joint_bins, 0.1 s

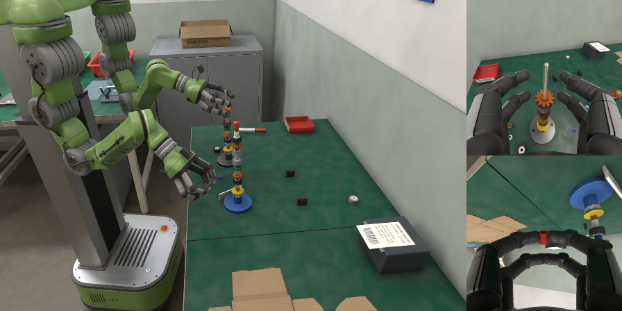R joints 17 -24 33 120 151 97 61, 501 -327 125, 71 -22 -67, 30 95 0, 7, tips 18 -12 130, 18 12 130, -18 5 129, -18 -5 130. L joints -41 -27 49 111 119 87 -88, 515 3 239, 92 -7 -38, -8 -100 0, 42, tips 18 29 147, 18 -29 147, -18 -29 147, -18 29 147. Torso joints 640. Base. Camera 650 -981 678, -10 83 -55, 99 11 -2

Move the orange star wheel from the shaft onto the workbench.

128 128 128 128 128 128 128 0 128 128 128 128 128 128 128 128 128 128 128 128 128 128 128 128 128 128 128 79 128 126 128 128 130 128 128 130 128 128 126 128 128 128 128 128
